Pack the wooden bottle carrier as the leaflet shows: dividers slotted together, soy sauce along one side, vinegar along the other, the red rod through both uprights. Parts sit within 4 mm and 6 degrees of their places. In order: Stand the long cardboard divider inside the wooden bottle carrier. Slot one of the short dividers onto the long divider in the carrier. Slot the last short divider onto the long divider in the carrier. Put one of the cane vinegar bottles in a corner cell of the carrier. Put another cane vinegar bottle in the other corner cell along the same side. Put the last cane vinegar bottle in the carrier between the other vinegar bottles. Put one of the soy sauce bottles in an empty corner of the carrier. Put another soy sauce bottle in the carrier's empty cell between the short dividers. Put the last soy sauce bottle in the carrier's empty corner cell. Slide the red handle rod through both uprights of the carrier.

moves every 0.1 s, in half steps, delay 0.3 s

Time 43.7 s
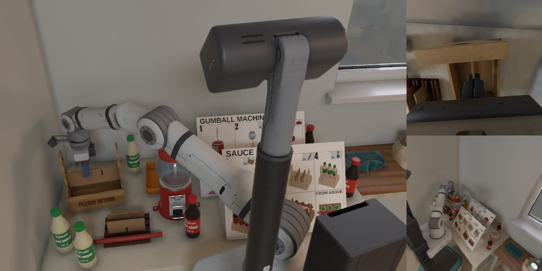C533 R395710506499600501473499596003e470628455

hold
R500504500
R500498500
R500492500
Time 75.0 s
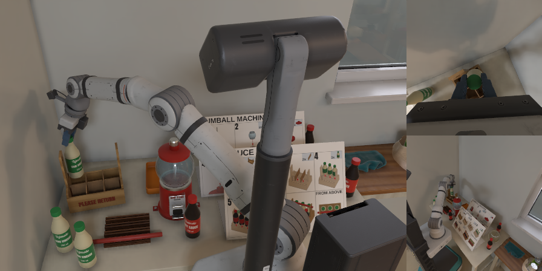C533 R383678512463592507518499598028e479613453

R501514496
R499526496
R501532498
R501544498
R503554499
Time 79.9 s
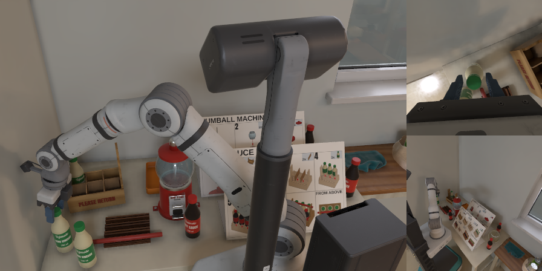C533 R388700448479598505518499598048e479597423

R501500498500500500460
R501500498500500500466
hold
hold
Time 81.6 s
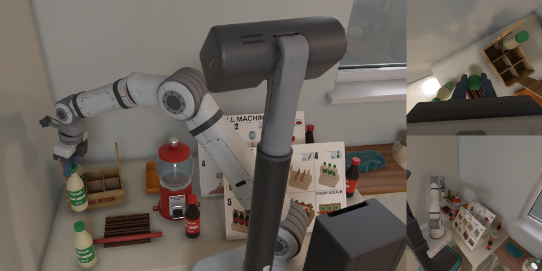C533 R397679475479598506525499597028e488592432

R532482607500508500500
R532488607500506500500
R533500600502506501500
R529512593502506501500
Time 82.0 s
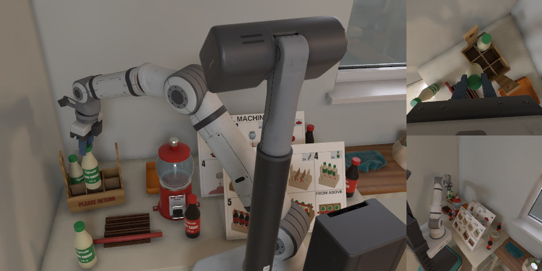C533 R404674496479598507530500596028e491593440

R522520569502506501500
R515522548
R509514522
hold
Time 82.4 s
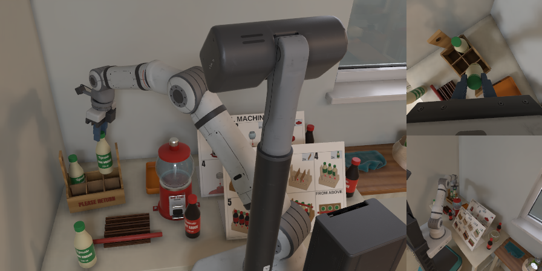C533 R411675517480598509534499594028e492598450

hold
hold
R499504496
R501514492
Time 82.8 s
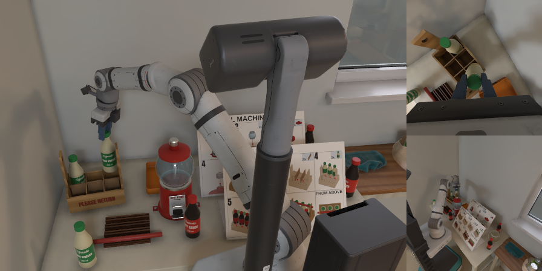C533 R413678521480597509535499594028e492601454

R501524492
R501532496
R501544498
R501554498
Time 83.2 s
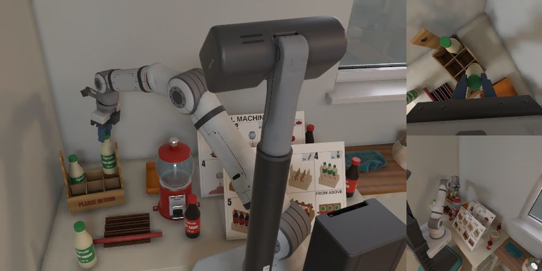C533 R412680520479597509535499594028e492601454

R501556498
R500550500
R502540501
R503524499
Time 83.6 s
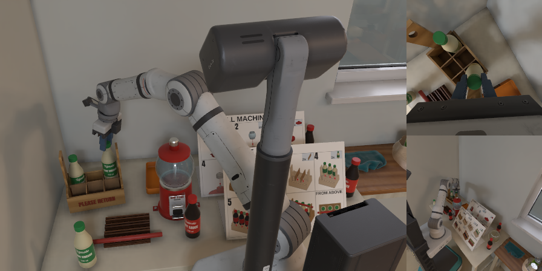C533 R412690520479597509535499594028e490603455

R503510499
R501506498500500500512
hold
hold
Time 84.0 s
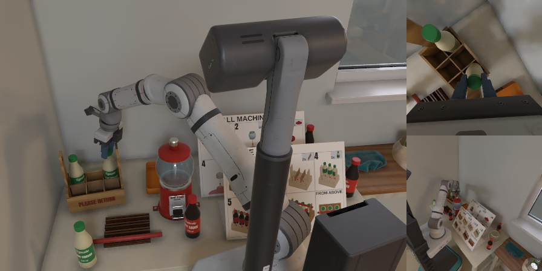C533 R412697520479597509534499594028e489605456

hold
hold
hold
R500478500
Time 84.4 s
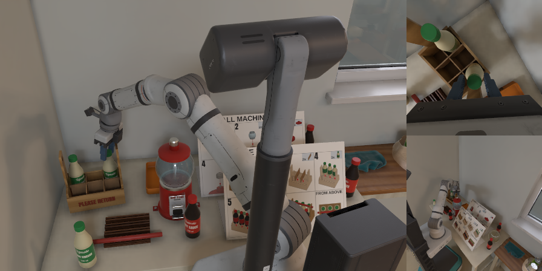C533 R412698520479597509534499594040e489606456

R499454497498500499508
R495432485
R486428468
R481432438
R480444412
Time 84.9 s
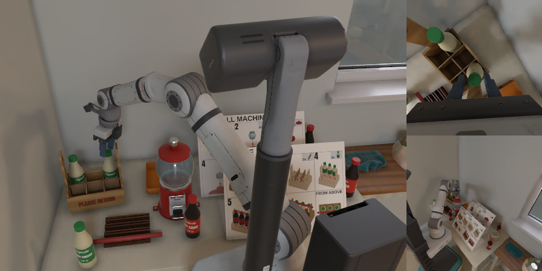C533 R412692519480598508535499594040e489604456

R486464394
R493482387
R498496385
R503502382
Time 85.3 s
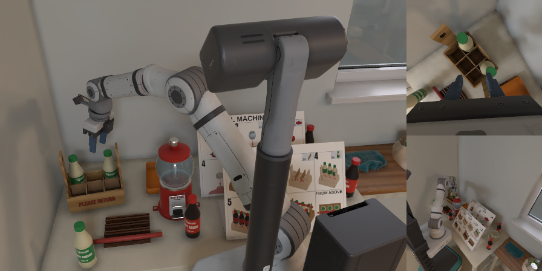C533 R408679506479598508535499594048e491597448

R505508383
R507510384
R507512384
R507514384
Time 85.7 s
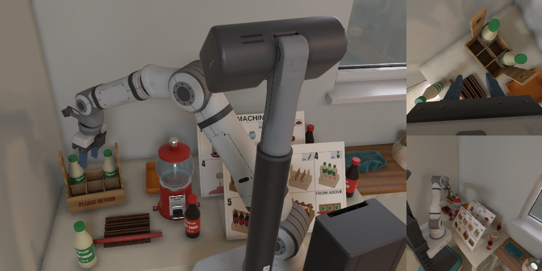C533 R408679482479597509535499594048e495589435

R509518384498500499500
R510524387
R509536395
R505546406
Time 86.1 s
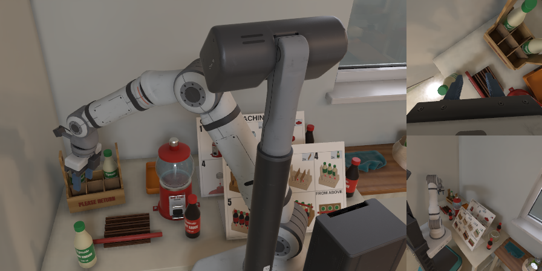C533 R409682458479597509535499594048e498583424

R503548431
R503542455
R503524480
R500508494
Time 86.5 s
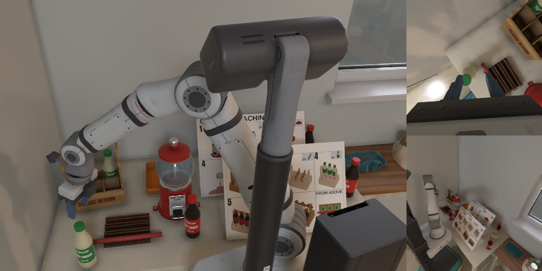C533 R410689438479598508535500594048e498581416

hold
hold
R501514498501500498500
R499528497
R499534497
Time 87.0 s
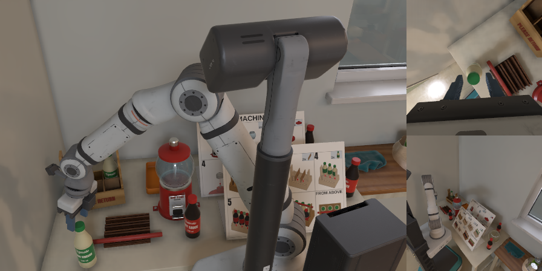C533 R410694434479598508535500594048e496582414

R501526498
R503514499
hold
hold
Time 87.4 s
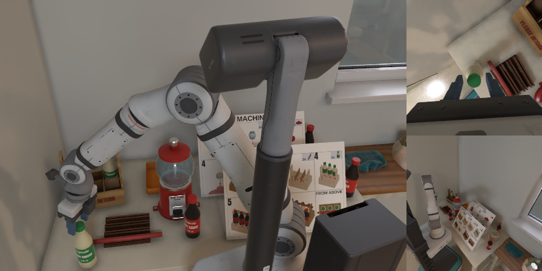C533 R410698433480598508535499594048e494584414

R500500500500500500460
R498500499500500500460
R498500499500500500460
R500500500500500500460
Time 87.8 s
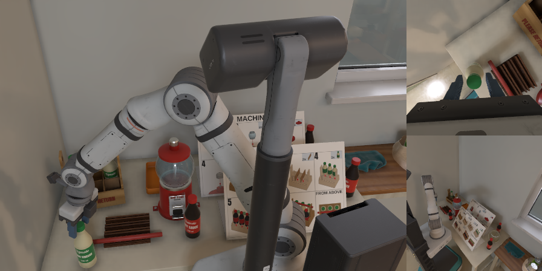C533 R410700433480598508535499594048e493584414

hold
hold
hold
hold
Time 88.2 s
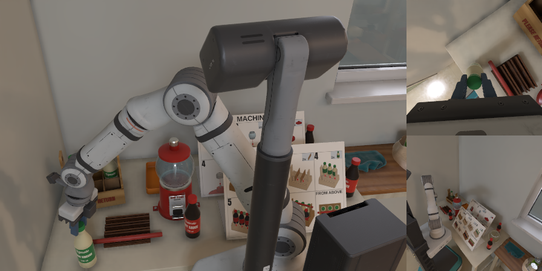C533 R410700433480598508535499594028e493584414

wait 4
R501478504500502500500
R500454513
R496430537500504500500
R493422563500506500500
R488430589500506500500
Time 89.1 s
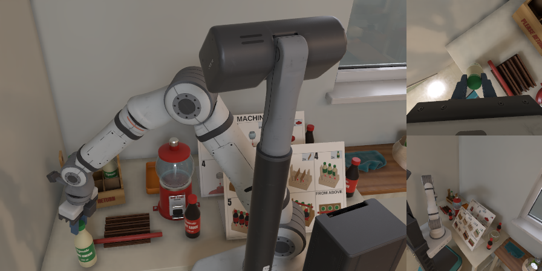C533 R410698434480598508535499594028e493584414

R488444602500506500500
R487456610502506501500
R486462614501506503500
R486466614501506503500
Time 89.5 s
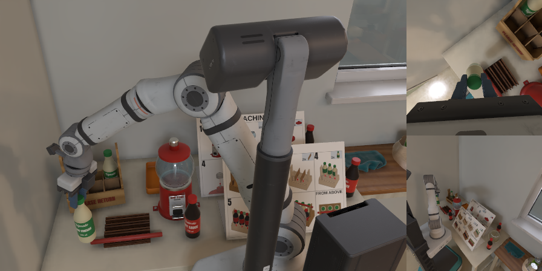C533 R409684448481598508539499592028e498582418

R485470616500508500500
R483476615500508500500
R480480616500506500500
R480486616502506501500
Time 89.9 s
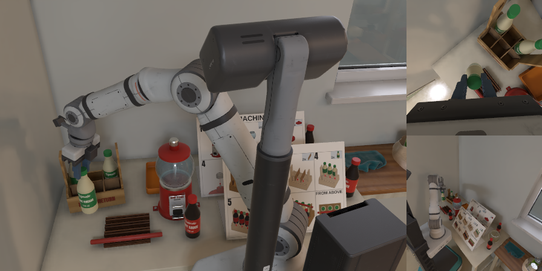C533 R406677471481598509543500590028e496585427

R479494615502506501500
R477504613502506501500
R477512607500506500500
R480518582500506500500
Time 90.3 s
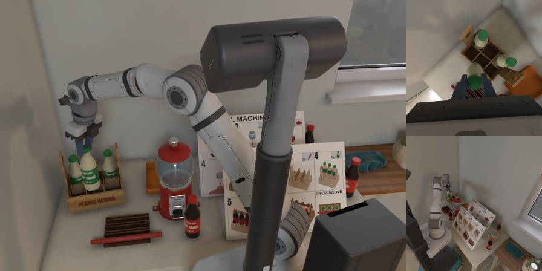C533 R403673494482598510547499588028e491593438

R485522554501504503500
R491512525
R497502508
hold
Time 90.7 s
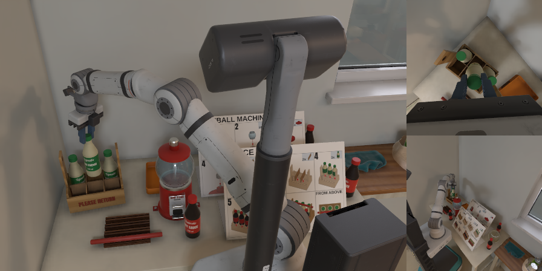C533 R399677514483598511551499586028e483606451

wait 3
R501496498
hold
R501496498
hold
hold
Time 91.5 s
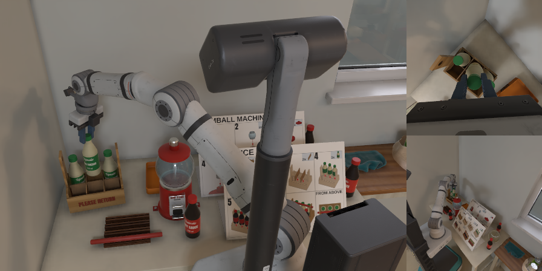C533 R398678516482598511551499586028e482609453

R500504500
R500514500
R500526500
R501534498
R501544498
R501554498
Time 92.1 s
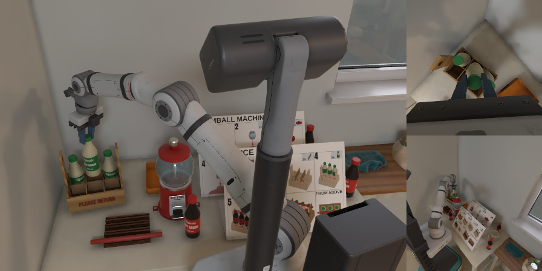C533 R398679516482598511551499586028e482610453

R500556500
R502550501
R503536499
R503524499
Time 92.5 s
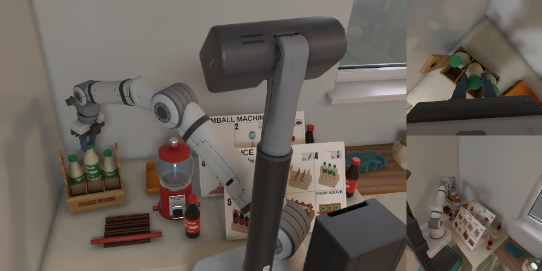C533 R398688516482598511551499586028e481611454

R501512498
R500504500500500500512
hold
hold
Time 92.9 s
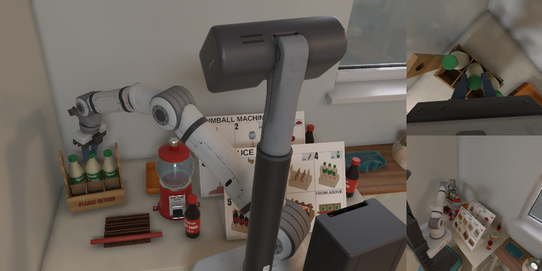C533 R398697516482598511551499586028e480614455

hold
hold
hold
R501480498
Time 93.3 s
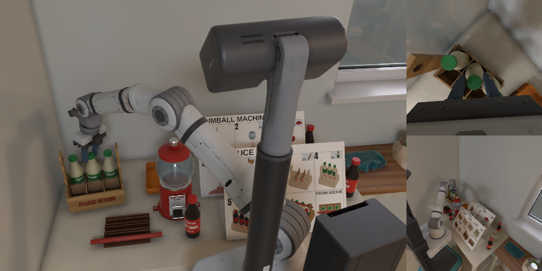C533 R398698516482598511551499586040e480614455

R503458499500500500508
R511440493500496500500
R525436483500490500500
R543440462500484500500
R561448441500480500500
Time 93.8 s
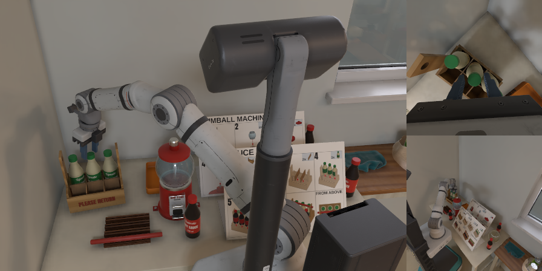C533 R398692516482598511551499586045e480612454

R571462425501478498500
R575474418501478498500
R574484416500478500500
R576488416498476499500
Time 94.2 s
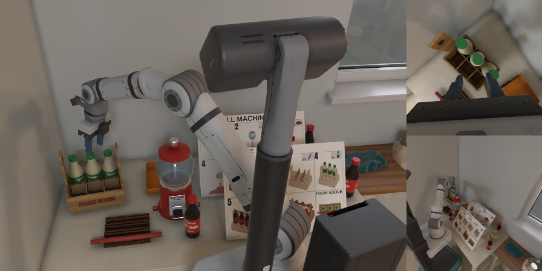C533 R408681507481598509540499592048e488600448

R577490419498476499500
R580492422498478499500
R583494425500478500500
R585496428501478498500
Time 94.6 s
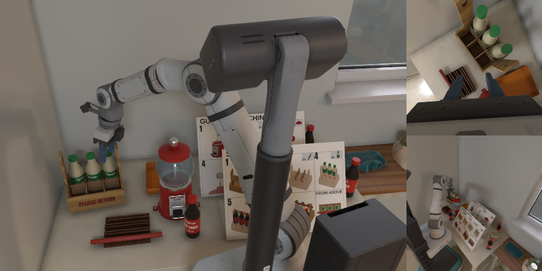C533 R423678490479598506525499597048e502585437

R588498431499478497500
R591500434498476499500
R596504443498476499500
R600510450500478500500
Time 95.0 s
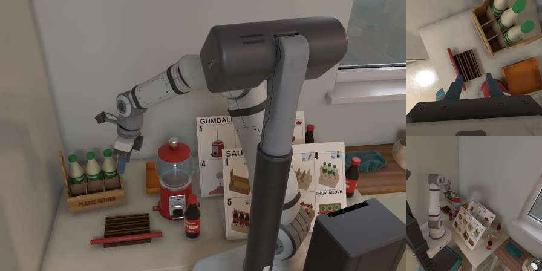C533 R439677474479598503509498600048e516575426

R601516459501478498500
R604520471501478498500
R605524484498478499500
R603532498498478499500
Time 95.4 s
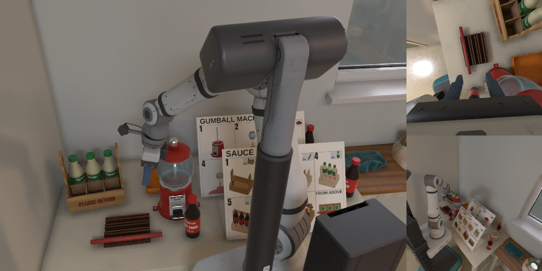C533 R459678463478598500493499600048e531570416

R594542510501478498500
R579550515501480498500
R557550514501484498500
R535542510501488498500
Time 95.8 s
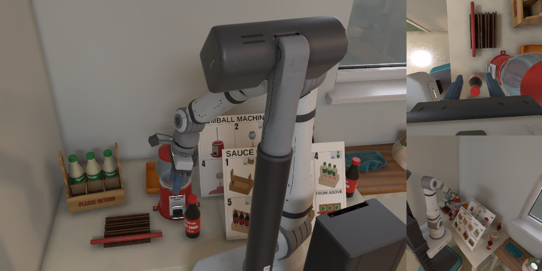C533 R480684460479598496477499597048e541568410

R515524505
R506510502
R502500501500498500500
hold
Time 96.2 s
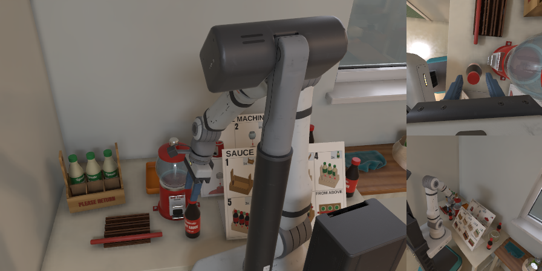C533 R490693462480598494467499594048e540568413

R499498502500500500500
R498502499
R497516497
R498528495
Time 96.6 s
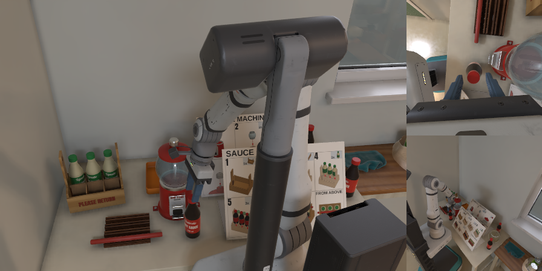C533 R491694462480598494466499594048e540569414

R499532497
R500528500
R500516500
R500506500
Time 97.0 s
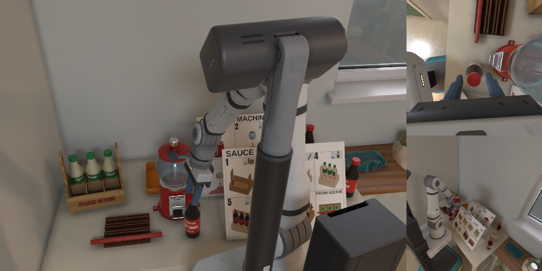C533 R490697462480598494466499594048e538569416

hold
R501500498500500500460
R500500500500500500460
R500500500500500500460
hold
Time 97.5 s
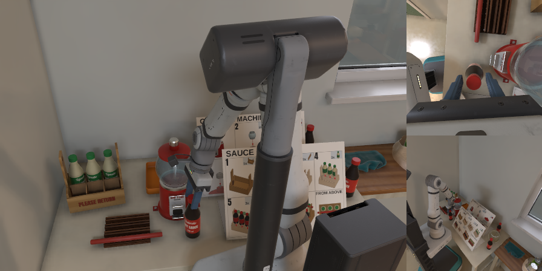C533 R490700462480598494466499594048e536570419

R500500500500500500462
hold
hold
hold
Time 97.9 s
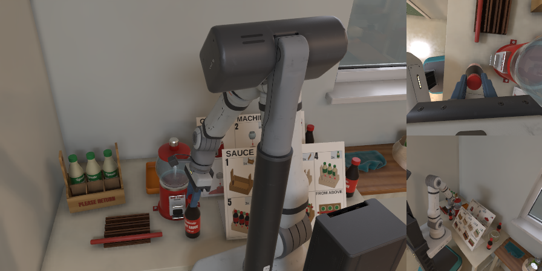C533 R490701462480598494466499594029e536570419

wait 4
R499500502
hold
hold
hold
R496480499500502500500
R488460498500504500500
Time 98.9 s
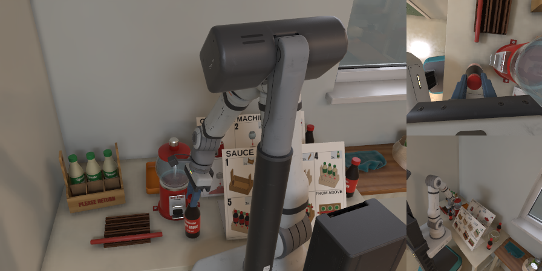C533 R490701462480598494466499594028e536570420

R467438493500506500500
R443430488500510500500
R419432491500514500500
R406442497499514502500
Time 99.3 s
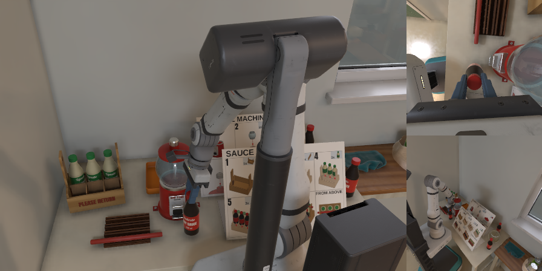C533 R489696462480598494468500595028e537569417

R400454507499514502500
R397460515499514502500
R395466522502514501500
R395470529501514503500
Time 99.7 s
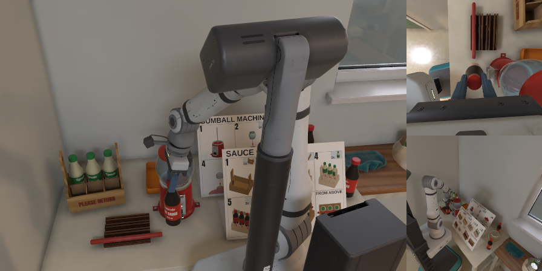C533 R472683460480598495477500597028e539569412

R395476533499514502500
R396478538499514502500
R397482540500514500500
R396486542500514500500
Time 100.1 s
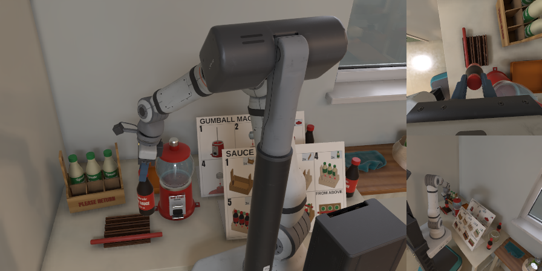C533 R451676465479598498487499599028e529571418

R397488545502514501500
R399490547501514503500
R401492548501514503500
R400494550499514502500
